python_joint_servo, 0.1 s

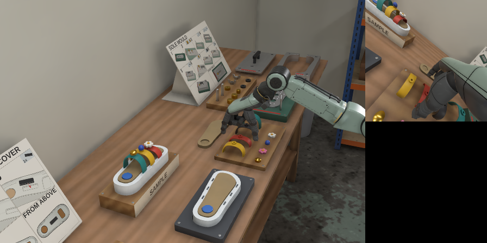R joints -17 7 109 -2 -78 3, 586 165 74, 0 0 -100, 97 23 0, 72, tips 20 -6 149, 19 118 150, 8 53 89, -14 48 80. Torso joints 697. Base. Camera -124 1301 879, 57 -66 -49, -77 -64 -4
arm.servo_j([-0.292, 0.114, 1.900, -0.034, -1.369, 0.055])
arm.gripper.move(0.072)
arm.move_thumb(0.020, -0.006, 0.149)
arm.move_index(0.019, 0.118, 0.150)
arm.move_middle(0.008, 0.053, 0.089)
arm.move_ring(-0.014, 0.048, 0.080)
torso.move(0.697)
base.move(0.000, 0.000, 0.000)

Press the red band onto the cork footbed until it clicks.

arm.servo_j([-0.241, 0.117, 1.896, -0.002, -1.367, 0.004])
arm.move_index(0.019, 0.117, 0.150)
